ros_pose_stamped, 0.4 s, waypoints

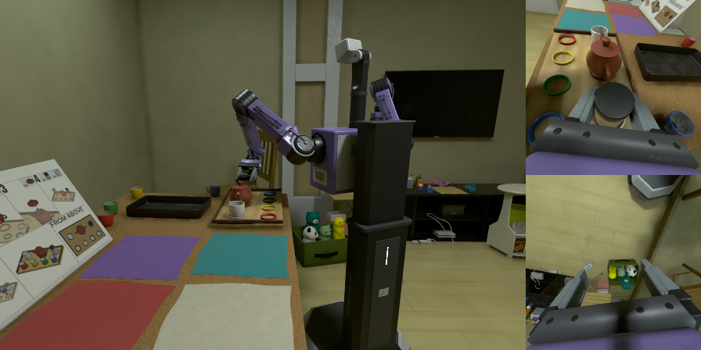R 474 -491 258, 0 0 -100, 0 100 0, 94. L 304 404 88, -67 52 -53, 61 79 0, 58. Base. Camera -950 782 410, 91 -34 -22, -35 -94 -1
right_pose: {position: {x: 0.4744, y: -0.4915, z: 0.2585}, orientation: {x: 0.000, y: 1.000, z: 0.000, w: 0.000}}
right_gripper: {position: 0.0940}
left_pose: {position: {x: 0.3038, y: 0.4041, z: 0.0881}, orientation: {x: -0.285, y: -0.826, z: -0.156, w: 0.460}}
left_gripper: {position: 0.0578}
base: {forward: 0.0000, left: 0.0000, turn_left: 0.000}

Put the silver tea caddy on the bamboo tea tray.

right_pose: {position: {x: 0.4737, y: -0.4920, z: 0.2578}, orientation: {x: 0.000, y: 1.000, z: 0.000, w: 0.000}}
left_pose: {position: {x: 0.3033, y: 0.4033, z: 0.0850}, orientation: {x: -0.290, y: -0.826, z: -0.160, w: 0.456}}
left_gripper: {position: 0.0519}
base: {forward: 0.0003, left: 0.0000, turn_left: 0.000}
